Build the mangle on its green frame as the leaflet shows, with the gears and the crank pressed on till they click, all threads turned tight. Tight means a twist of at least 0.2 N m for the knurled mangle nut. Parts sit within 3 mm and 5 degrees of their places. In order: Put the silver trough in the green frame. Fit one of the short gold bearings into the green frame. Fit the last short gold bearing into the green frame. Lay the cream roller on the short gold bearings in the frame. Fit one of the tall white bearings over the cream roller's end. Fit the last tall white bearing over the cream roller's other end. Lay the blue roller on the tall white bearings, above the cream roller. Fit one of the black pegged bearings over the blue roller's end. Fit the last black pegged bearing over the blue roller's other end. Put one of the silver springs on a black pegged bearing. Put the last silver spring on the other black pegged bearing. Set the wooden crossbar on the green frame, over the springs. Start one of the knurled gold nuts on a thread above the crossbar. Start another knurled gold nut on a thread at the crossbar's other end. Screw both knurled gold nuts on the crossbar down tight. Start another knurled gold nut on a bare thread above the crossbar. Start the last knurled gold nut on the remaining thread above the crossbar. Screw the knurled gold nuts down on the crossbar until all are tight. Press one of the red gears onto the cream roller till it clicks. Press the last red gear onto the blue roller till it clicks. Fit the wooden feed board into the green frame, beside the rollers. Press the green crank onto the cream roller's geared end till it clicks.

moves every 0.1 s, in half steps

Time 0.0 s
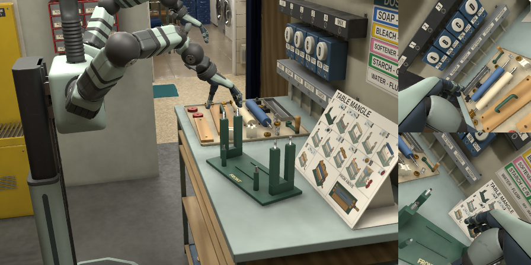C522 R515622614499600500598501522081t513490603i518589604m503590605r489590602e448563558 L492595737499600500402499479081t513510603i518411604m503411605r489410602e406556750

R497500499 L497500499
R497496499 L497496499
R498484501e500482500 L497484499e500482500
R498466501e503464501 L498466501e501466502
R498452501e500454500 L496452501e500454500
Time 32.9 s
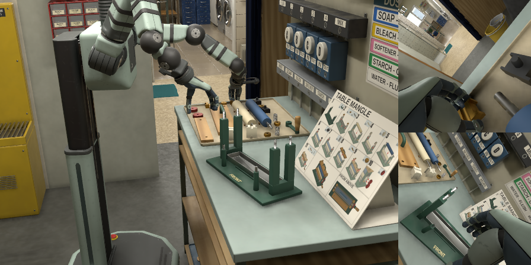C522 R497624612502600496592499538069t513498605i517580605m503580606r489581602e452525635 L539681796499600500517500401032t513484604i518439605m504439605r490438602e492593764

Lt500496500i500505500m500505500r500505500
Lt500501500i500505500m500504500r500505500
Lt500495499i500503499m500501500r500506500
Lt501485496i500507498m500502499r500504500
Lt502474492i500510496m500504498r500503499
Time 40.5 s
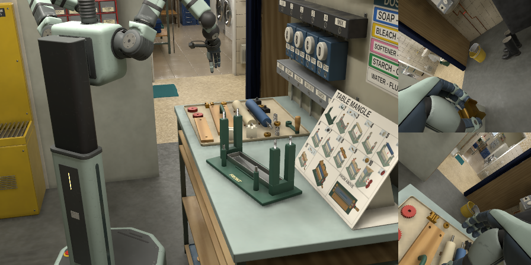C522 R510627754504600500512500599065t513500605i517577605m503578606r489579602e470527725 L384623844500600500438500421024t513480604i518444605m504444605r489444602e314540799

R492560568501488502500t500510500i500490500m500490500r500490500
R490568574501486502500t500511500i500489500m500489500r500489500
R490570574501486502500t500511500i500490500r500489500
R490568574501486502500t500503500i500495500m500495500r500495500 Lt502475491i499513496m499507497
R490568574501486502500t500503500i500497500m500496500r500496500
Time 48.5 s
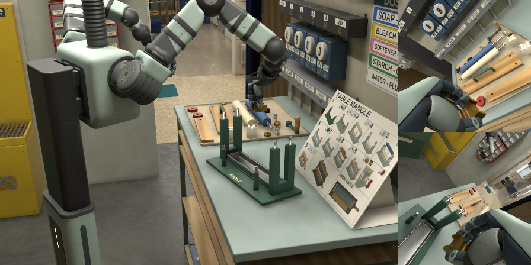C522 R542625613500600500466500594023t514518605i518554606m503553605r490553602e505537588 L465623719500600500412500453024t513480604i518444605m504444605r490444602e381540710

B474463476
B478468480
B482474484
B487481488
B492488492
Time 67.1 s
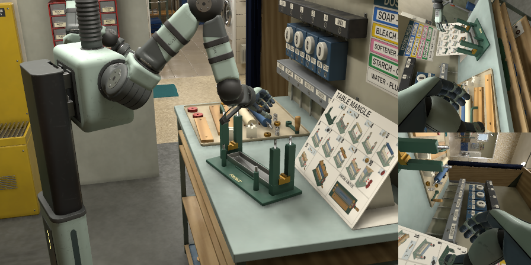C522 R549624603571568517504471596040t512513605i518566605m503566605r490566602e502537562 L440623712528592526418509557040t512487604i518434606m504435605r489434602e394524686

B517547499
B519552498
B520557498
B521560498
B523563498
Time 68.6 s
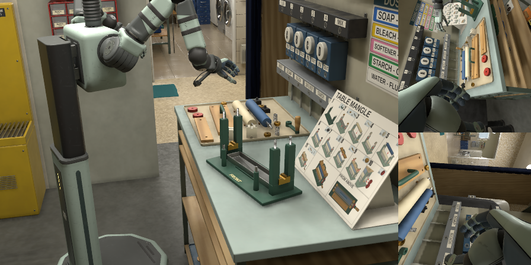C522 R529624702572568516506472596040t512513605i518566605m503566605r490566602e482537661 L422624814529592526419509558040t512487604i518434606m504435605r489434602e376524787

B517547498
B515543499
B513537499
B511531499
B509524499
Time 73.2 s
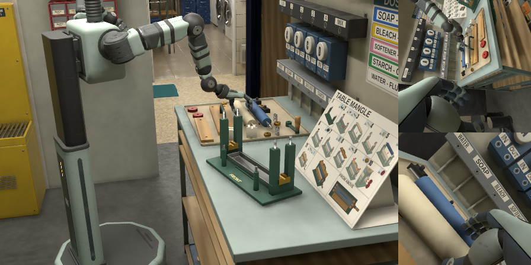C522 R542675748534594506593466517053t512507605i518572605m503572605r490572602e491575716 L418624838529592526420509559040t512487604i518434606m504435605r489434602e372524815

R506526500
R502514499
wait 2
Rt500502500i500498500m500498500r500498500
Rt500505500i500494500m500495500r500495500
Rm500495500r500495500
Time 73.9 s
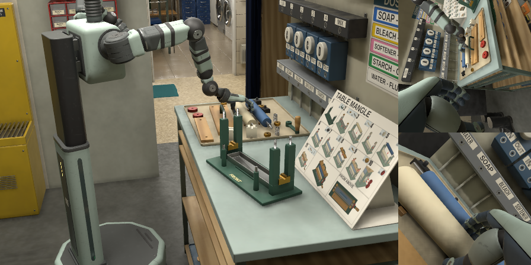C522 R543678749534594506592466517049t512508605i518570605m503570605r490570602e491579717 L418624838529592526420509559040t512487604i518434606m504435605r489434602e372524815

Rt500505500i500495500m500495500r500495500
Rt500504500i500495500m500495500r500495500
Rt500499500i500495500m500495500r500495500
Rt501500500i500500501m500499500r500495500
R499502498t501513498i500495499m500498499r500499500
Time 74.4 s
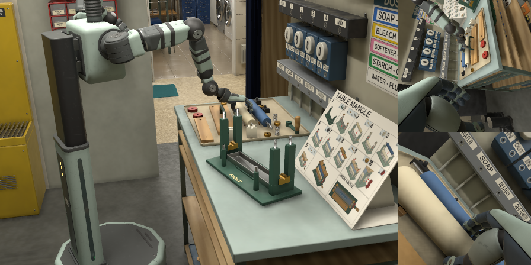C522 R543678749534594506592466517042t512510605i518564605m503564606r490564602e491579717 L418624838529592526420509559040t512487604i518434606m503435605r489434602e372524815

Rt502526495i500489498m500495498r500498500
Rt503533491i500483496m500492498r500496499
R499498498t502531491
R499482498t502532490i499482495m500489497
R499462498
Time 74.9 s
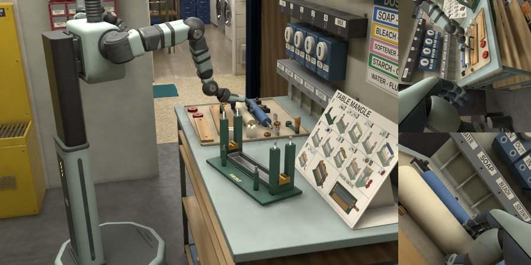C522 R543678748533594506593466517038t513513604i518564605m503564605r489564602e491578717 L418624838529592526420509559040t512487604i518434606m504435605r489434602e372524815

R500434500502502499500
R495412497i500482496
R488400489501496502500
R480402477499492503500
R470412457497488505500
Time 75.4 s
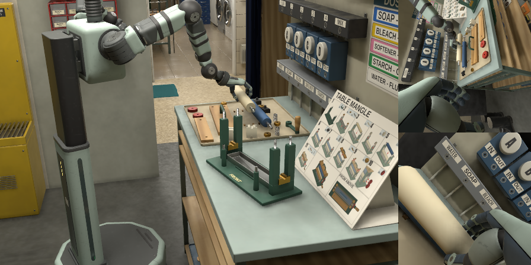C522 R542657746532595506593467519038t513513605i518563605m503563605r489563602e488559710 L418624838529592526420509559040t512487604i518434606m504435605r489434602e372523815

R461420443499484509500
R455426436497482511500
R453428435497480509500
R453430435497480509500
R453430437497482509500
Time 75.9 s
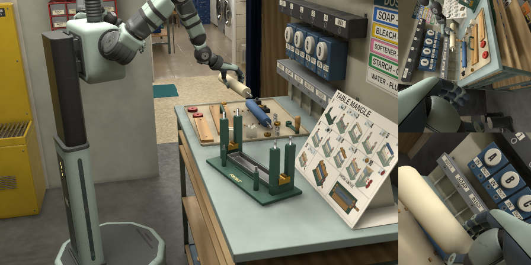C522 R530638730523597508591476535038t513513605i518563605m503563605r489563602e478538684 L418624838529592526420509559040t512487604i518434606m504435605r489434602e372524815

R456430438497482509500
R458436444497482509500
R465448454496486508500
R475462468497490505500
R489480485t500532490
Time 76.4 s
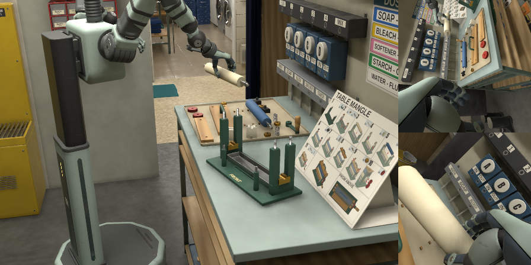C522 R521624718515599508587483547038t513513605i518563605m503563605r489563602e462531661 L418623838529592526420509559040t512487604i518434606m504435605r489434602e372524815

R494492495500498500500
hold
hold
R503498476499500503500e483474545
R507498450e474466550
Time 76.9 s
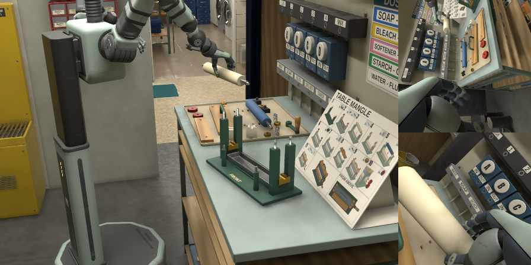C522 R521623715513599508586485549038t513513605i518563605m503563605r489564602e459528663 L418623838529592526420509559040t512487604i518434606m504435605r489434602e372524815

R514498422498500501500e478476530
R517498405499500503500e486490509
R519500392497502505500e492500496
R518502390e502506493
R517502392499500503500e515508502
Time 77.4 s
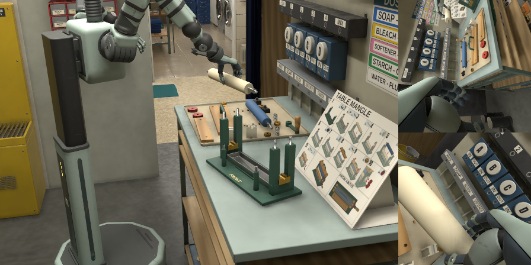C522 R525624690510599506587488548038t512513605i518563605m503563605r489564602e457526666 L418624838529592526420509559040t512487604i518434606m504435605r489434602e372524815

R517502394497500505500e526512511
R518500396497500505500e535518510
R518500396497500503500e541526504
R517500394497500503500e545534497
R517502394497502505500e548542487
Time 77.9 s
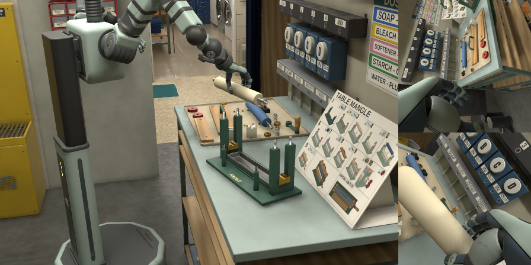C522 R531625662506600504587492549038t512513605i518563605m503563605r489564602e466531667 L418624838529592526420509559040t512487604i518434606m504435605r489434602e372524815

R517502394e541546469
R518500396497500503500e523544445
R517500394497500503500
R517498394497500503500
R517500394497500503500
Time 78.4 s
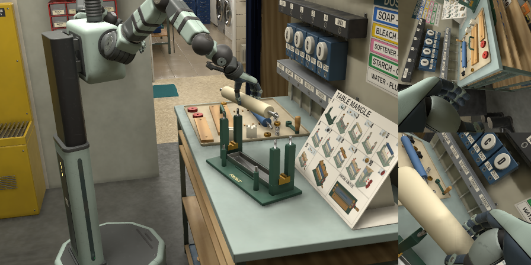C522 R536626633502600502587497549037t512513605i518563605m503563605r489564602e472544652 L418623838529592526420509559040t512487604i518434606m503435605r489434602e372524815

R518500396497502503500
R518502402e498584425
R515510414498500501500e494596433
R508534443496500501500e498578453
R504556474e504556478
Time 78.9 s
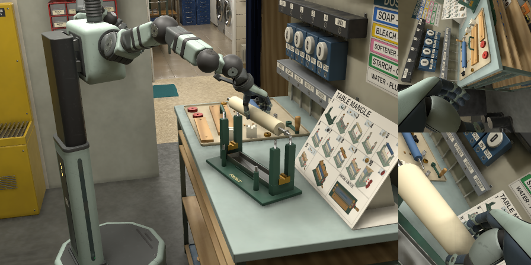C522 R540632610499600501588501548036t511514604i518563605m503563605r489564602e470566634 L418623838529592526420509559040t512487604i518434606m504435605r489434602e372524815

R500570494e510542491
R499576503e510542493
R499576503e508542493
R498574501e503542491
R497560499e497532490
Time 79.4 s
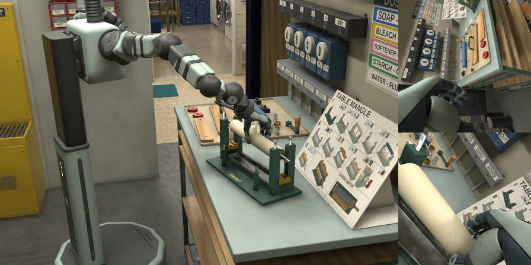C522 R541653609499600500588501548036t511514604i518563605m503563605r489564602e472578632 L418623838529592526420509559040t512487604i518434606m504435605r489434602e372523815

R496542501t504531490i498482495r501495499
R497520503500500500500
hold
hold
hold
hold
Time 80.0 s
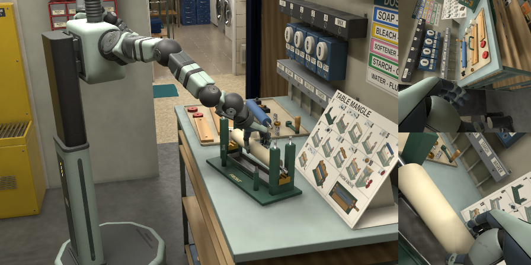C522 R540659609499600500588501548036t512514604i517563605m503563605r490563602e472582631 L418623838529592526420509559040t512487604i518434606m504435605r489434602e372524815

hold
R497492503
R497492505
hold
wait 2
R496500501499498498500
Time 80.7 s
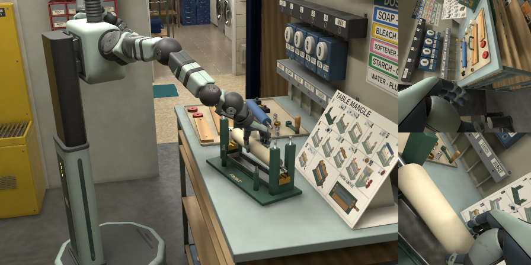C522 R540659609499600500588501548036t513514604i516563605m503563605r490563602e472581631 L418623838529592526420509559040t512487604i518434606m504435605r489434602e372524815

R496502501497494497500
R497504503497492497500
R497504503497494497500
R496510501499496498500
R496514501t501531490m501491498
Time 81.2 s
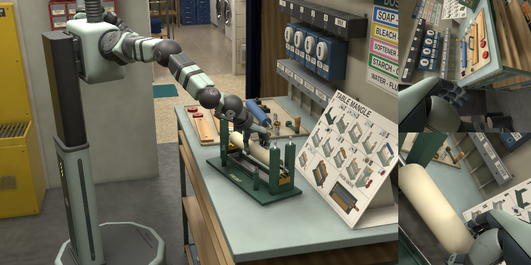C522 R540661609501600498585500552036t513514604i516563605m503563605r490563602e472583631 L418623838529592526420509559040t512487604i518434606m504435605r489434602e372524815

R496520501
R499524503
R498524501
R498518501
hold
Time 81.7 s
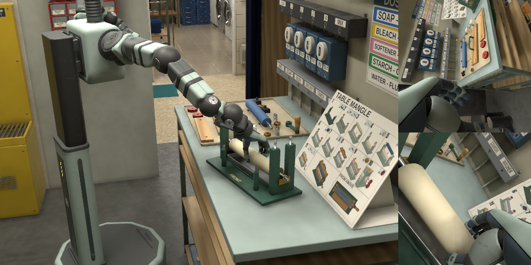C522 R540668610501600499585500553036t513514604i516563605m503563605r490563602e471588630 L418623838529592526420509559040t512487604i518434606m503435605r489434602e372524815

R498498501
hold
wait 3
R498502501t500516497i500491499m501495499r500498500
Rt501500500i500499500m500499500r500499500
Rt500499500i500501500m500501500r500501500
